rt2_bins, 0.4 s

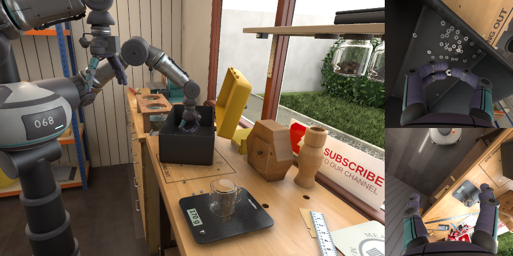R 324 23 357, 0 0 -100, 0 100 0, 83, tips 0 -50 96, 8 49 97, -8 49 97. L 337 392 111, 0 0 -100, -60 -80 0, 3, tips 0 8 84, 8 -6 85, -8 -7 85. Camera 722 -346 462, -42 83 -37, 89 46 3

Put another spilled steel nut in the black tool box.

0 128 128 128 128 128 128 0 128 128 128 128 128 128 128 128 128 128 126 138 128 128 130 216 128 134 128 128 124 128 128 123 128
